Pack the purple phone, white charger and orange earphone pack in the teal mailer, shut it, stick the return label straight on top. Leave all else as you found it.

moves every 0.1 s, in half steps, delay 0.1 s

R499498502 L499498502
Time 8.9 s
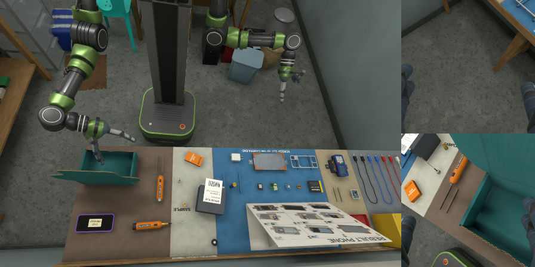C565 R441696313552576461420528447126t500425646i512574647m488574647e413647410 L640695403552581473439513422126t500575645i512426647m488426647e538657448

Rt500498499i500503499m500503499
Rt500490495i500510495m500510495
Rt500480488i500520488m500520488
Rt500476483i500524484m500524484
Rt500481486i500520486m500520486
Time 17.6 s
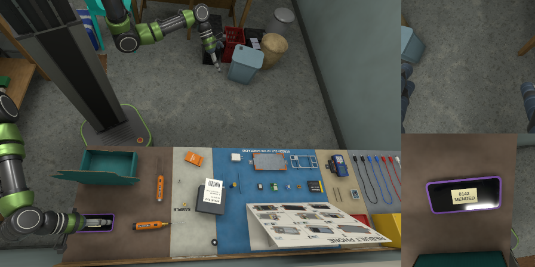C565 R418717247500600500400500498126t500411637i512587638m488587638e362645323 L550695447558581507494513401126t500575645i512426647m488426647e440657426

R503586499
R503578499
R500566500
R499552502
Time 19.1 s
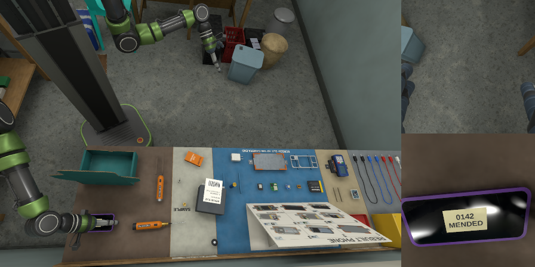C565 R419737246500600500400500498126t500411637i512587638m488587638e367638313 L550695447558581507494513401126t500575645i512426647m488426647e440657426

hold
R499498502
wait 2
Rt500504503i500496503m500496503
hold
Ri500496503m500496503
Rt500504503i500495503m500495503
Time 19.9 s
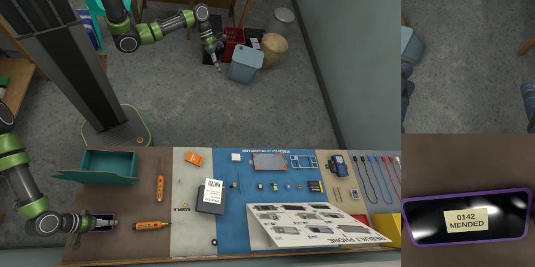C565 R419737246500600500400500498126t500414639i512585640m488585640e367638313 L550695447558581507494513401126t500575645i512426647m488426647e440657426

Rt500504503i500495503m500495503
Rt500504503i500495503m500495503
Rt500501501i500496503m500496503
Ri500496503m500496503
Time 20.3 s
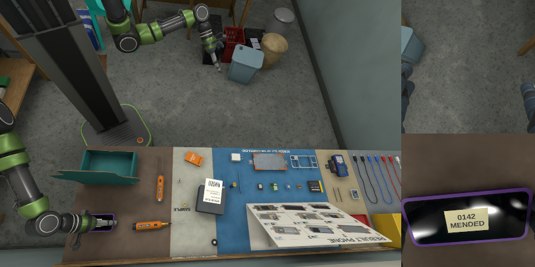C565 R419737246500600500400500498126t500417641i512580643m488580643e367638313 L550695447558581507494513401126t500575645i512426647m488426647e440657426

Ri500495503m500495503
Rt500504502i500498501m500497501
Rt500510504i500494502m500494502
Rt500515506i500491503m500491503
Rt500517507i500487505m500487505
hold
Rt500515506i500487505
hold
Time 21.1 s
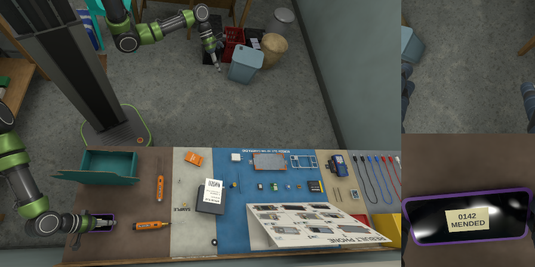C565 R419737246500600500400500498126t500420643i512578644m488578644e367638313 L550695447558581507494513401126t500575645i512426647m488426647e440657426

hold
R498480503
R498458503
R498428503493500500500
R499406506484500500500
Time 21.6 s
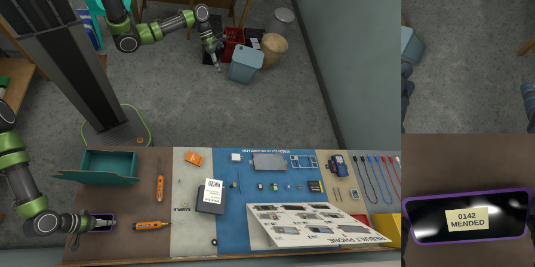C565 R419734246500600500400500498126t500420643i512578645m488578645e366640315 L550695447558581507494513401126t500575645i512426647m488426647e440657426

R499384513474500500500
R497366520468502499500
R499356525463502499500
R501352529462502498500
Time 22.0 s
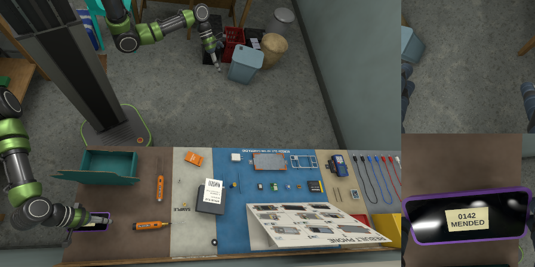C565 R419716248500599486400500498126t500420643i512578645m488578645e361648328 L550695447558581507494513401126t500575645i512426647m488426647e440657426

R502354534461500499500
R503354537461500499500
R503358544461502499500
R505360550461502499500
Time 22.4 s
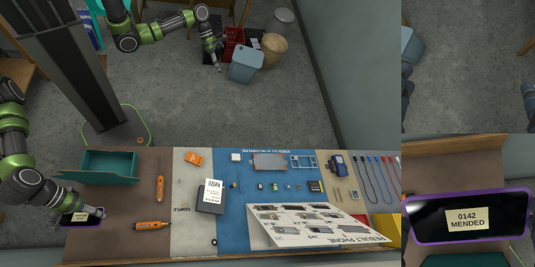C565 R420694252500594466400500498126t500420643i512578645m488578645e355654342 L550695447558581507494513401126t500575645i512426647m488426647e440657426

R506364560461502499500
R508368568461502499500
R508374580463502499500
R510384591465502500500
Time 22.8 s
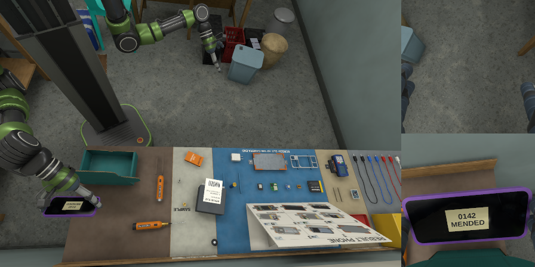C565 R421673261500584446400500499126t500420643i512578645m488578645e352656351 L550695447558581507494513401126t500575645i512426647m488426647e440657426

R511402605469502500500
R512422618477502500500
R513456628
R513492632498502499500
